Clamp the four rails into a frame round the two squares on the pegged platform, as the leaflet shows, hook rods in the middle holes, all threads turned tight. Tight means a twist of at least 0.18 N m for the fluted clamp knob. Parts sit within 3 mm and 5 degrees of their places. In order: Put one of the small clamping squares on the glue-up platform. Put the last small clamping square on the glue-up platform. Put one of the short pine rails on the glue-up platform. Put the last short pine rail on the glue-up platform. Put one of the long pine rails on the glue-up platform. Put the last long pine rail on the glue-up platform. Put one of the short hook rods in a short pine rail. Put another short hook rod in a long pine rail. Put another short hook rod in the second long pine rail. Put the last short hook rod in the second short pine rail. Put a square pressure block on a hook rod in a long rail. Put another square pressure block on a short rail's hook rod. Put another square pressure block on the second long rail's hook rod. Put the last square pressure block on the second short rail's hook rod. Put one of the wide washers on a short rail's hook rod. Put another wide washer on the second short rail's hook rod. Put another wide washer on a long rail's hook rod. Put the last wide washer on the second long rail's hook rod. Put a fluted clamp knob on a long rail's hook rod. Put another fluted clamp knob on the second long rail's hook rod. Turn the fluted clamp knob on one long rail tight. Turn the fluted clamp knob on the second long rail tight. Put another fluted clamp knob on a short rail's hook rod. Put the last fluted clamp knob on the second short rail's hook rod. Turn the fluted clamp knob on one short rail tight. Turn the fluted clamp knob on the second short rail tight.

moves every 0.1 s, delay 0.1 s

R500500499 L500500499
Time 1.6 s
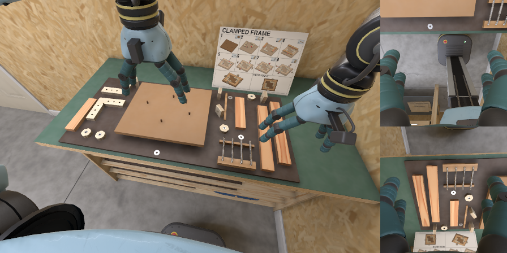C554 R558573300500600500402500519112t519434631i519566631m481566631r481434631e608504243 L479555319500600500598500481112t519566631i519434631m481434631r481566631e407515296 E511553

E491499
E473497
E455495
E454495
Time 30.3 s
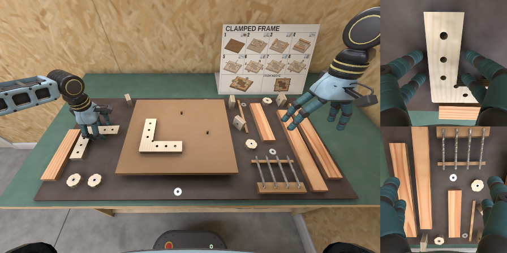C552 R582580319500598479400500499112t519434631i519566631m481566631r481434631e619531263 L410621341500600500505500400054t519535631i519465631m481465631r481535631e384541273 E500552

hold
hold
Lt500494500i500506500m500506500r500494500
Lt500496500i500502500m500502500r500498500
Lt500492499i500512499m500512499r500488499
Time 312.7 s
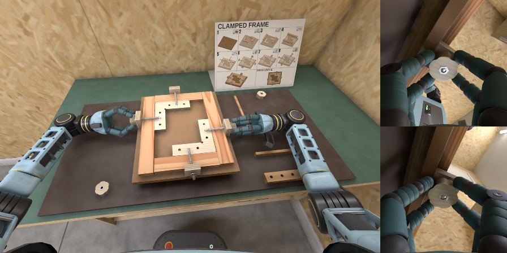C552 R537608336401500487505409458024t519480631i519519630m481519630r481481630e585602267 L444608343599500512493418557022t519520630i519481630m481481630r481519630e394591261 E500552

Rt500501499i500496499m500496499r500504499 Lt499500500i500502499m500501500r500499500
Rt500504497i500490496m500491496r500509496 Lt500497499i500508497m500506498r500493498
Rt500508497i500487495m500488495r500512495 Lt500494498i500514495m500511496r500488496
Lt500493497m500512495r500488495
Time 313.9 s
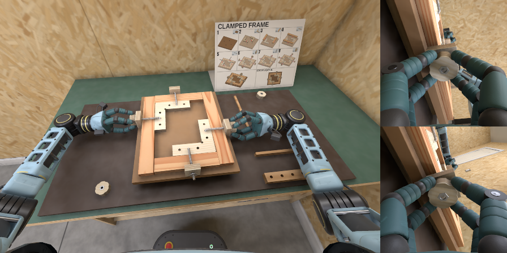C552 R537608336401500487495408539019t519482630i519517630m481516630r481483630e588601267 L444608343599500512504404473017t519517630i519484630m481483630r481517630e397594261 E500552

R501499499434500492500 L501499499571500508500
R501499499434500492500 L501499499570501508500e509506503
R501499499434500492500 L501499499570501508500
R501500498434500492500 L501499499571501508500
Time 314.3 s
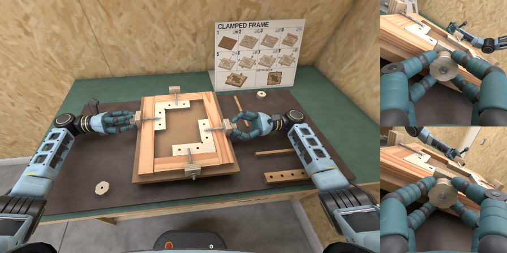C552 R537608336401500487488466593019t519482630i519517630m481516630r481483630e592599267 L444608343599501512511460409017t519517630i519484630m481483630r481517630e401597261 E500552

R500500499434500492500e510491502 L501499499571500507500
R501499499434500492500 L501499499571500507500
R501499499434500491500 L501499499571500508500
R501499499434500491500 L500499499571500508500e508503503
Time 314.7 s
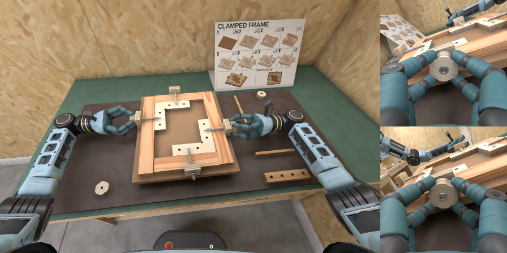C552 R537608336401500487488545588019t519482630i519517630m481516630r481483630e595596267 L444608343599500512511544411017t519517630i519484630m481483630r481517630e404600261 E500552

R501500498434500491500 L500499498571500508500
R501500499434501492500 L500499498570501508500
R501499499434501492500 L501499499570500508500
R500499499434500492500 L501499499570500508500
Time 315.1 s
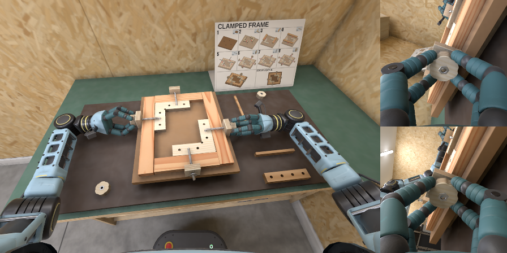C552 R537608336401500487496596527019t519482630i519517630m481516630r481483630e598593268 L444608343599500512503597476017t519517630i519484630m481483630r481517630e407601262 E500552

R500499499437500492500e507489505 L501499499567500508500
R501499499456500494500 L500499499547500506500
R501499498478500497500 L500499499524500503500
hold
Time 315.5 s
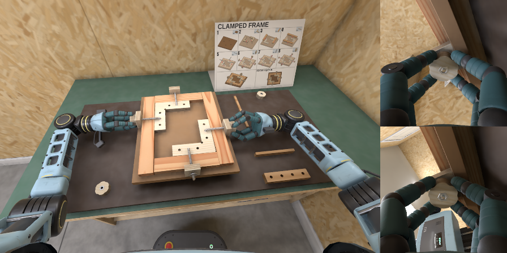C552 R537608336401500487506589456019t519482630i519517630m481516630r481483630e600590269 L444608343599500512494586551017t519517630i519484630m481483630r481517630e410603263 E500552

hold
R501500499500500500500
hold
Rt499503499i500494498m500494498r500505498 Lt500497499i500507498m500506498r500494498
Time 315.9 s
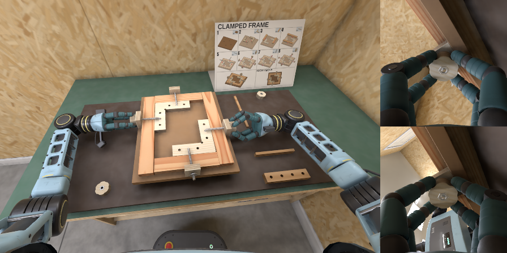C552 R537608336401500487506587450019t519482630i519517630m481516630r481483630e601590269 L444608343599500512493582557017t519517630i519484630m481483630r481517630e411603263 E500552

R501499499501500500500t500501500i500499500m500499500r500501500 L501500499499500500500t500499500i500501500m500501500r500499500
R500499499510500501500t500498500i500502500m500502500r500498500 L501500499490500499500t500502500i500498500m500498500r500502500
R500499499530500504500t500496500i500504500m500504500r500496500 L501499499469500497500t500504500i500496500m500496500r500503500
R500499499549500506500 L500499499448500495500t500504500i500496500m500496500r500504500e491496499
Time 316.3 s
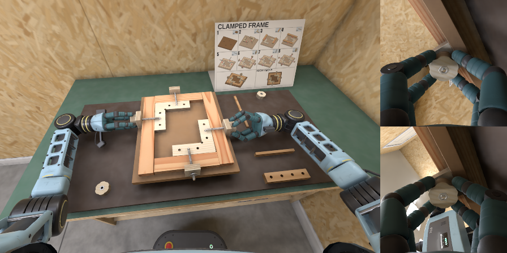C552 R537608336401500487506590457022t519481630i519519631m481518630r481482630e601590269 L444608343599500512494586551021t519519630i519482631m481482630r481519631e411603263 E500552

R500499499560500508500 L500499499436500493500
R500500498564500508500i500501500 L500499498431500492500
R500500499566500508500m500501500 L500499499430500492500
R500500499567500508500e492507500 L500499499430500492500t500501500i500498500m500498500r500501500
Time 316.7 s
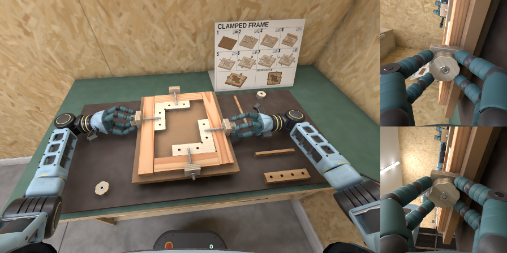C552 R537608336401500487496596527028t519478630i519522630m481521630r481479630e598593268 L444608343599500512502597476027t519522630i519479631m481479630r481522631e408601262 E500552

R500499499566500508500m500502500r500499500 L500500499430500492500r500501500
R500499499566500508500 L500499499429499492500i500498500r500502500
R500499499566500508500t500499500i500501500 L500499499429500492500m500499500e489493499
R500499499566500508500m500501500r500499500 L500499498429500492500t500501500i500499500
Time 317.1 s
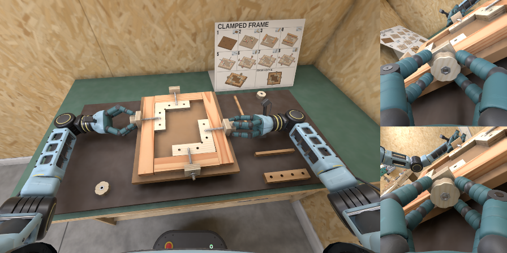C552 R537608336401500487489546588028t519478630i519522630m481522630r481478630e595596267 L444608343599501512510544411030t519523630i519477631m481477630r481524631e405600262 E500552

R500499499566500508500 L499500499430500492500t500501501i500499500m500499501
R499500499566499508500i500501500m500501500r500498500e490505501 L500500499430500492500
R500500499567499508500t500499501r500498501 L500500499430499492500
R500499499567500508500m500501501 L500499499430499492500
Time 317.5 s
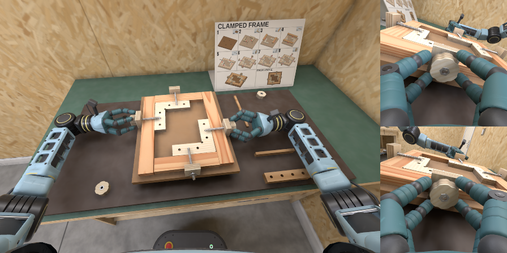C552 R537608336401500487488467593030t519477630i519523631m481523630r481477630e592598266 L444608343599500511510460409032t519524631i519476631m481476631r481524631e401597262 E500552

R500499498566500508500i500501501 L500499498429500492500
R500499499566500508500 L500499498429500492500e490490502
R500500499566500508500m500501500 L500500499430500492500
R500500499566500508500 L500500499430500493500
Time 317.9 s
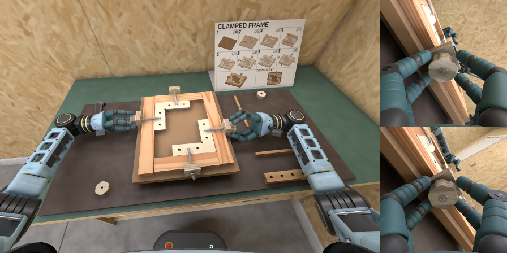C552 R537608336401500487494413548032t519476631i519524631m481524631r481476631e589601266 L444608343599500512504407462032t519524631i519476631m481476631r481524631e398595261 E500552

R500500499566500508500e493503502 L500499499430500493500
R500499499558499507500t499505500i500494500m500492500r500509500 L500499499438500494500t500495500i500509500m500506500r500491500
R500499499537499504500m500489500r500510500 L500499499461500496500i500510500r500490500
R500499499517500502500t500505500i500494500m500495500r500505500 L501499499482500498500t500495500i500504500m500506500r500494500
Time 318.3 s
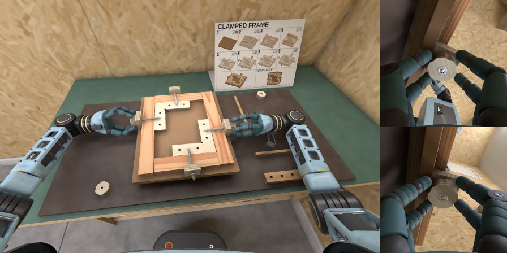C552 R537608336401500487505406466028t519478631i519522632m481522631r481479631e586602266 L444608343599500512494414550027t519522631i519479631m481478631r481521631e395592262 E500552

Rt500505500i500494500m500495500r500502500 Lt500495500m500506500
Rt500502499i500496499m500497499r500504499 Lt500495500m500501500r500501500
Rt500505498i500492497m500491497r500509497 Lt500498499i500505499m500505498r500495499
Rt500506497i500490496m500489496r500512496 Lt500496498i500511497m500510496r500490497
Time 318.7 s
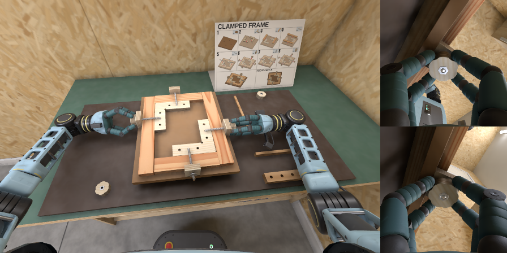C552 R537608336401500487505409458022t519481632i519519632m481518632r481481631e585602266 L444608343599500512493418558020t519517631i519481631m481481632r481519631e395591262 E500552

Rt500506498m500490496r500511496 Li500512497m500511496r500489497
R501499499492500499500m500491497 L500499499510500501500i500510497
R501499498471500496500 L500499499532500503500t499496498m500509497
R501499499451500494500 L500499499553500506500i500508497
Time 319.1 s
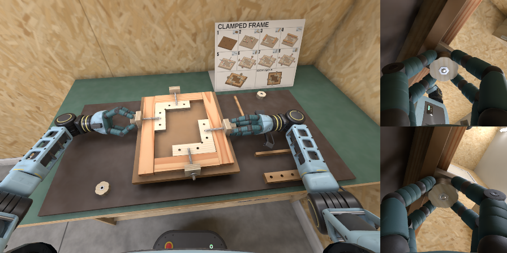C552 R537608336401500487505408460020t519482630i519518631m481516631r481483631e585602266 L444608343599500512494417555017t519517631i519483631m481483631r481517631e395591262 E500552

R500500499438500493500t499506498i500490496m500490496r500511496 L501499499566500507500t499495498i500510497m500510497r500489496e507507500
R500500499435500492500i500489496m500489496r500512496 L501499499569500508500t500494498i500511496m500511496r500487495
R501499498434500492500t500507497i500488495m500488495r500514495e510494502 L501500499570500508500t500493498i500512496m500512496r500486495
R501499498434500492500t500507498 L501499498571500508500
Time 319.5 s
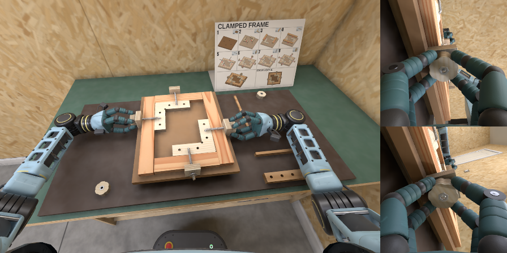C552 R537608336401500487495406535019t519482630i519517631m481516631r481483631e587601266 L444608343599500512503403477017t519517630i519484631m481483631r481517631e397594261 E500552

R501500499434500492500 L501499498571500507500
R501500499434500492500i500488496r500513495 L501499499571500507500i500512495
R501499499434500492500e510492503 L501499499571500508500
R501499499434500492500 L501499499571500508500
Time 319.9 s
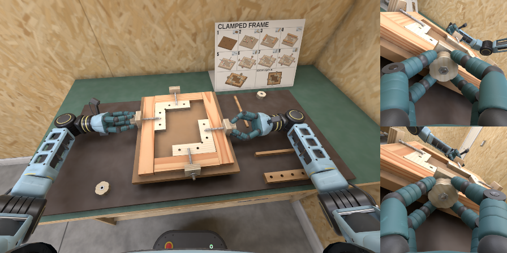C552 R537608336401501487488462592019t519483630i519517631m481515630r481483631e591599266 L444608343599500512511456411017t519516630i519484631m481483631r481517631e401597261 E500552

R501499499434500492500 L500499499571500508500
R501500499433501492500 L500499499570501508500e508504503
R501499499433501492500 L501499499570501508500
R501499499434501492500 L501499499571500508500
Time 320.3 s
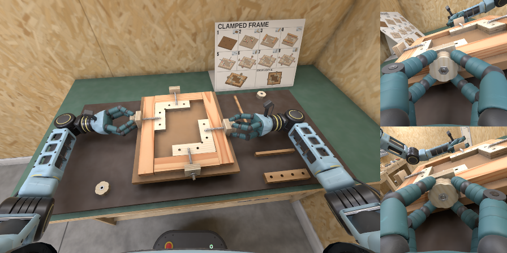C552 R537608336401500487488542590019t519483630i519517631m481516630r481483631e594596267 L444608343599500512511540409017t519516630i519484631m481483631r481517631e404599261 E500552

R501499499434500492500 L501499499571500508500
R501500499434500492500e509489504 L501499499571500508500
R501500499434500492500 L501499499570501508500
R501499499434500492500 L501499499570501508500
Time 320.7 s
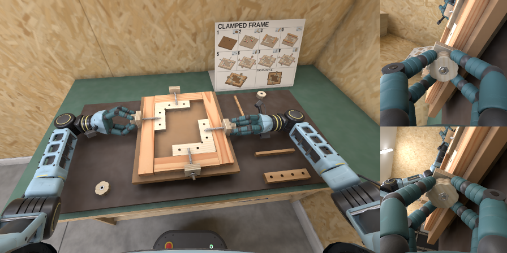C552 R537608336401500487496595531019t519483630i519517631m481516630r481484631e597594268 L444608343599500512503596472016t519516630i519484630m481483631r481517631e407601262 E500552

R501499499434500491500 L501499499571500508500e506502503
R501499499442500492500 L500499499562500507500
R501500499463500495500 L500499498540500505500
hold
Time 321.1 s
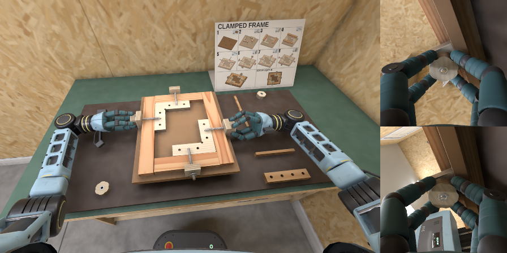C552 R537608336401500487506590457019t519483630i519517631m481516630r481484631e600591268 L444608343599500512494587550017t519516630i519484630m481483631r481517631e410602263 E500552

Lt500495499i500510497m500510497r500488496
Lt500497499i500508497m500507498r500490496
hold
Rt500504499i501492498m501493498r501508498 Lt500498499i500505498m500505498r500494498
R501499499501500500500t500501500i500499500m500499500r500501500 L501500499499500500500t500499500i500501500m500501500r500499500
R501499499510500501500t500498500i500502500m500502500r500498500 L501500499490500499500t500501500i500498500m500498500r500502500
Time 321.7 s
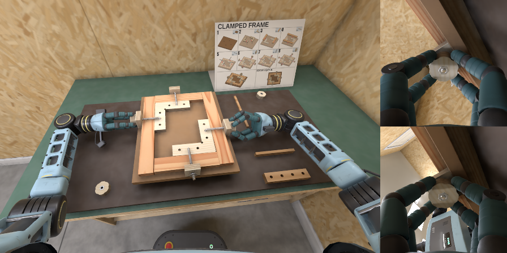C552 R537608336401500487506587450019t519482630i519518631m481516631r481483631e600590269 L444608343599500512493582557018t519517630i519483631m481483631r481518631e410603262 E500552

R500499499530500503500t500496500i500504500m500504500r500496500 L501499499469500496500t500504500i500496500m500496500r500504500
R500499498549500506500t500494500i500506500m500507500r500494500 L500499499448500494500t500506500i500494500m500494500r500506500
R500499498561500508500t499493500i500506499m500507500r500493500 L500499499436500493500t499507500i500493500m500494500r500506500
R500500498564500508500t499497500i500504499m500506500r500496500e493507499 L500500499431500492500t499506500i500496500m500496500
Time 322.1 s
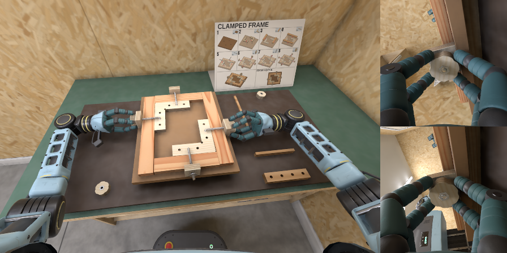C552 R537608336401500487502599488029t519478631i519523632m481521631r481479631e599591268 L444608343599500512498598519027t519522631i519479631m481478631r481522631e409602262 E500552

R500499499566500508500i500501499m500503500 L500499499430500492500t499502500r500502500
R499500499566500508500m500501500 L500500499429500492500
R500500499566500508500i500499500 L500499499430500492500e489494500
R500499499566500509500 L500499499430500492500
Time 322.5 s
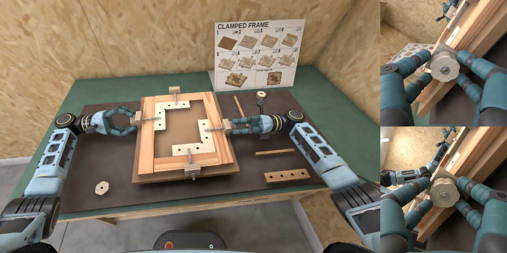C552 R537608336401500487492577563033t518475631i519525631m481525631r481476631e597594267 L444608343599500512507578438033t518525631i519476631m481475631r481525631e407601262 E500552

R500499499566500509500 L500499499430500492500
R500499499566500508500 L500499499429500492500
R500499499566500508500e492505501 L500500499429500492500
R500499499566500508500 L500500499430500492500
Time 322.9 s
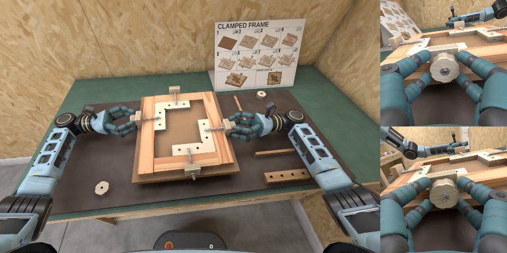C552 R537608336401500487487517598033t518475631i519524631m481525631r481476631e593598267 L444608343599500512511513402033t518525631i519476631m481475631r481525631e403599262 E500552

R500499499567500508500 L500500499430499492500
R500500499567500508500 L500500498430500493500e489491500
R500500499566500508500 L500499498429500493500
R499500499566500508500 L500499499429500492500
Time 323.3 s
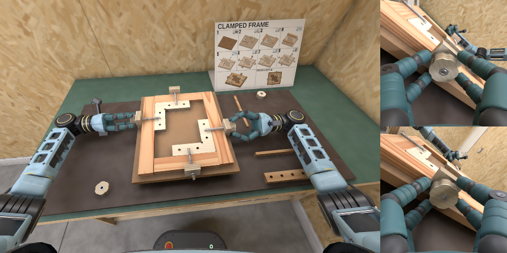C552 R537608336401500487491431572033t518476631i519524631m481525631r481476631e590600266 L444608343599500512508425434033t518525631i519476631m481475631r481525631e400597261 E500552

R499499499566500508500 L500499499430499492500
R500499499566500508500e493503502 L500499499430500492500
R500499499566500508500 L500499498430500492500
R501500499558500507500t500508500i500491500m500491500r500510500 L500499499438500493500t500491500i500509500m500510500r500490500
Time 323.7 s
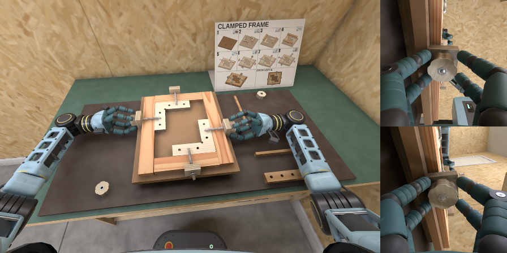C552 R537608336401500487500400500033t518476631i519524631m481525631r481476631e587602266 L444608343599500512498401515033t518525631i519476631m481475631r481525631e397594261 E500552

R500499499537500504500t500501500i500497500m500496499r500504499 L501500499461500496500t500498500i500503499m500504499r500496499
Rt500501500m500498500r500502500 Lt500499500i500502500m500502500r500497500
R500499498505500500500t500504500i500496500m500495500r500501500 L500499499496500500500t500496500i500505500m500505500r500495500
Rt500504500m500496500r500499500 Lt500496500i500504500m500504500
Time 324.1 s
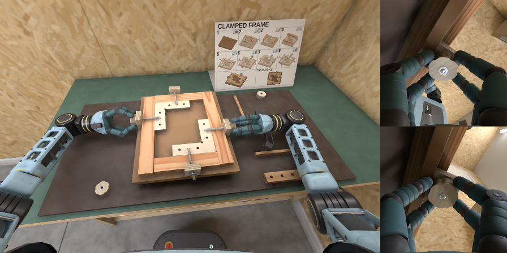C552 R537608336401500487505409458027t518478631i519521631m481521631r481480631e585602266 L444608343599500512493418557026t518522631i519480631m481480631r481520631e395592261 E500552

Rt500504500 Lt500496500i500504500m500505500r500495500
Rt500501500i500499500m500499500r500502500 L501499499500500500500t500499500m500503499r500497499
Rt500504499i500495498m500494498r500507498 Lt500496498i500508497m500508497r500493497
Rt500507497i500490496m500489496r500512496 Lt500493497i500513495m500513495r500488495
Rt500509497i500488495m500487495r500513496 Lt500492497i500513495m500513495r500487495
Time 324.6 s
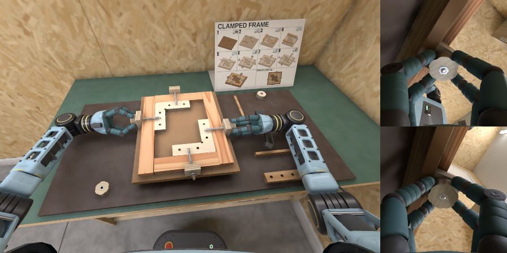C552 R537608335401500487505409458020t518481631i519517631m481517631r481481631e585603266 L444608343599500512493418557020t518518631i519482631m481482631r481517631e395592261 E500552

R501499499491500499500t500506498i500490497m500490497r500509497 L500499498509500501500
R501499499471500497500t500504499i500493498m500493498r500507498 L500499498531500504500e502501501
R501499499451500494500 L500499499553500506500
R501499499439500493500t500505498i500492497m500492497 L500499499566500507500
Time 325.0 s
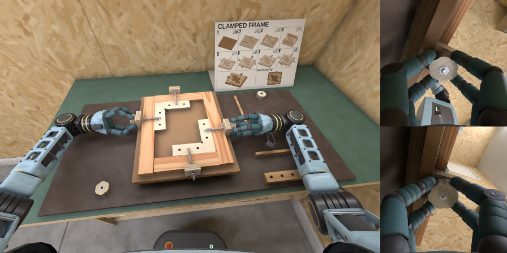C552 R537608335401500487503403477019t519482630i519517631m481517631r481482630e585602266 L444608343599500512496408538018t518517630i519483630m481483630r481516631e395592261 E500552

R501500499435500492500t500506498i500491497m500490497r500509498 L500500499570500507500
R501500499434500492500t500507498i500489496m500489496r500510497e510494502 L500500499570500508500
R501500499433500492500m500488496r500511496 L500499499571500508500
R501499499433500492500 L500499499571500508500e508507501
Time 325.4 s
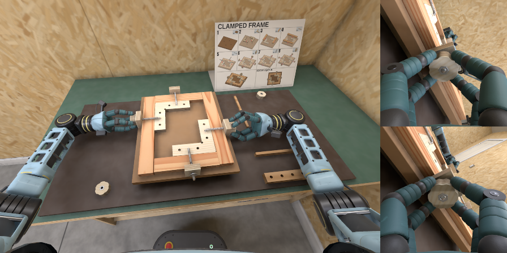C552 R537608336401500487493415553018t519483630i519516630m481516631r481483631e588601266 L444608343599500512506410456018t519517630i519483630m481483630r481516631e398595261 E500552

R501499499434500492500 L500499499571500508500
R501499499434500492500 L500499499570500508500
R501499499434500492500 L500499499570500507500
R501499499434500492500e510491502 L500499498571500508500
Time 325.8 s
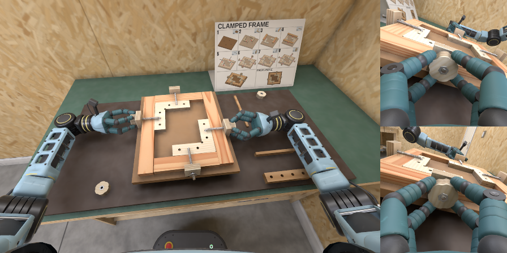C552 R537608336401500487487482597018t519483630i519516630m481516631r481483631e591599266 L444608343599500512512476404018t519517630i519483630m481483630r481516631e401598261 E500552

R501499499434500492500 L500499498571500508500
R501500498434500492500 L500499499571500508500
R501500499434500492500 L500499499571501508500e508503504
R501499499434500491500 L500499499571501508500
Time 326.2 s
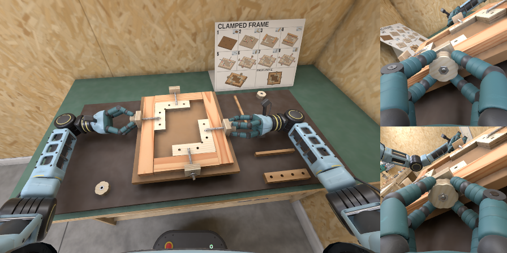C552 R537608336401500487489559580018t519483630i519516630m481516631r481483631e595596267 L444608343599500512510559420018t519517630i519483630m481484630r481516631e405600261 E500552

R501499499434500491500 L500499499571500508500
R501499499434500491500e509489503 L500499499570500508500
R501499499434500492500 L500499499570500508500
R501500499433500492500 L500499498571500508500
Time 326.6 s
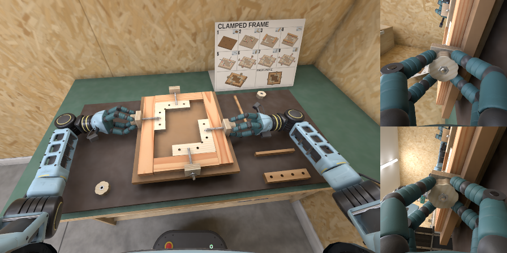C552 R537608336401500486498599512018t519483630i519516630m481516631r481483630e598593268 L444608343599500512501600493018t519517630i519483630m481484630r481516631e408602262 E500552

R501499499442500493500 L500499499562500507500
R501499499463500495500 L500499499540500505500
L500499499
hold
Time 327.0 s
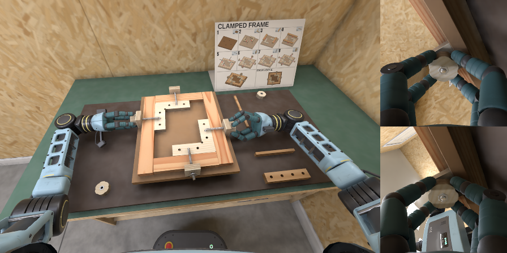C552 R537608336401500487506589454018t519483630i519516630m481516631r481483630e600591269 L445608343599500512494584554018t519517630i519483630m481484630r481516631e411603263 E500552

hold
hold
Rt500504499i500493498m500493498r500506498 L500500499499500500500t500496499i500507498m500507498r500492498
R501500499506500500500t500501500i500499500m500499500r500501500 L500500499494500500500t500499500i500501500m500501500r500499500
R501500499524500503500t500498500i500502500m500502500r500498500 L500499499475500498500t500502500i500498500m500498500r500502500
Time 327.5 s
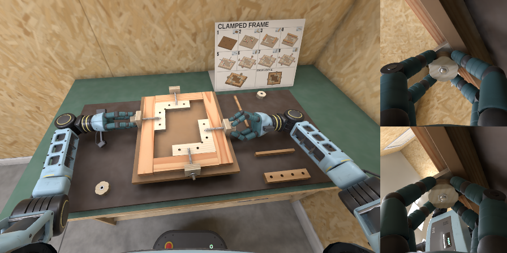C552 R537608336401500487506587451018t519483630i519517631m481517631r481483631e600590269 L444608343599500512493582556019t519518630i519483630m481483631r481517631e411603263 E500552

R500499499544500505500t500496500i500504500m500504500r500496500 L500499499454500495500t500504500i500496500m500496500r500504500e492496500
R500499499558500507500t500494500i500505500m500507500r500495500 L500499499439500493500t500505500i500495500m500495500r500505500
R500499498564500508500t500494500i500506500m500507500r500495500e493507499 L500499498432500492500t500503500
R500499498566500509500t500497500 L500499498430500492500m500498500
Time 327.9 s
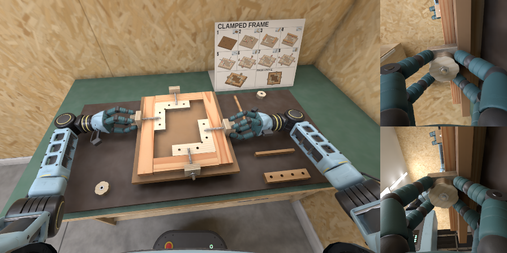C552 R537608336401500487500600501028t519478631i519522631m481522631r481478631e599592268 L444608343599500512499600504028t519522631i519478631m481479631r481521631e409602262 E500552

R500500499566500509500i500502500m500502500 L500500498429500492500m500498500r500503500
R500500499566500508500 L500500499430500492500t500501500i500499500m500498500
R500499499566500508500 L500500499430500492500i500499500
R500499499566500508500e492506500 L500499499430500492500i500499500e490493500
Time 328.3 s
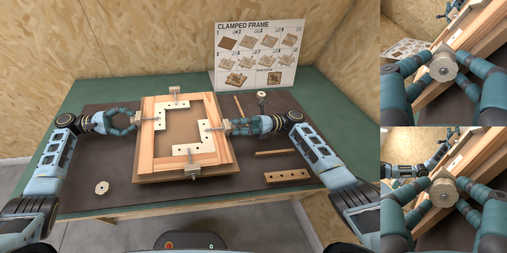C552 R537608336401500487491575566033t519476631i519525631m481525631r481476631e596595267 L444608343599500512507575434030t519523631i519477631m481477631r481524631e406601262 E500552

R500499499566500508500 L500499499429500492500m500499500
R500499499566500508500 L500499499429499492500
R499500499567500508500 L500499499430499492500t500501500
R500500499567499508500 L500500499430500492500
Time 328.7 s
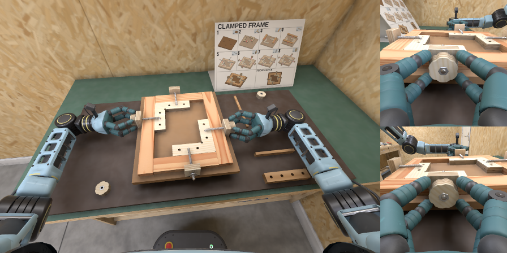C552 R537608336401500487487492599033t519476631i519525631m481525631r481475631e593598266 L444608343599500512512487402032t519524631i519476631m481476631r481524631e403599261 E500552

R499499499566499508500 L500499499430500492500e490492501
R500499499566499508500 L500499499430500492500
R500499499566500509500e493504501 L500499499429500492500
R500499498566500509500 L500499498429500492500
